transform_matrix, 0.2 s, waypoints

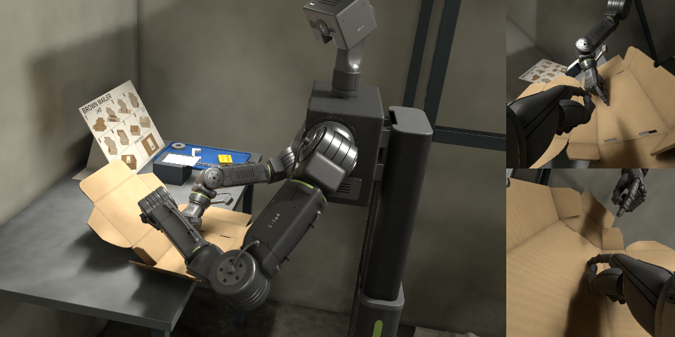R 427 -63 859, 0 18 -98, 36 92 17, 0, tips 28 65 79, 31 90 102, 4 34 54, -8 31 50, -19 32 45. L 430 96 966, -3 -16 -99, -19 97 -15, 0, tips 27 -66 79, 24 -92 102, 4 -33 54, -8 -31 50, -18 -32 46. Base. Camera 82 1271 1699, 12 -91 -39, -98 -16 7
right matrix: -0.932 0.363 0.003 0.427 0.357 0.917 0.177 -0.063 0.061 0.166 -0.984 0.859; gripper: 0.000; thumb: 0.028 0.065 0.079; index: 0.031 0.090 0.102; middle: 0.004 0.034 0.054; ring: -0.008 0.031 0.050; little: -0.019 0.032 0.045
left matrix: -0.981 -0.192 -0.029 0.430 -0.185 0.970 -0.158 0.096 0.058 -0.150 -0.987 0.966; gripper: 0.000; thumb: 0.027 -0.066 0.079; index: 0.024 -0.092 0.102; middle: 0.004 -0.033 0.054; ring: -0.008 -0.031 0.050; little: -0.018 -0.032 0.046
base: 0.000 0.000 0.000

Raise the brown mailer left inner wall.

right matrix: -0.929 0.370 -0.001 0.440 0.366 0.919 0.148 -0.065 0.056 0.137 -0.989 0.852; thumb: 0.028 0.066 0.079; index: 0.024 0.081 0.106; ring: -0.009 0.032 0.050; little: -0.018 0.032 0.045
left matrix: -0.975 -0.222 -0.024 0.446 -0.221 0.974 -0.046 0.075 0.033 -0.040 -0.999 0.922; index: 0.025 -0.092 0.102
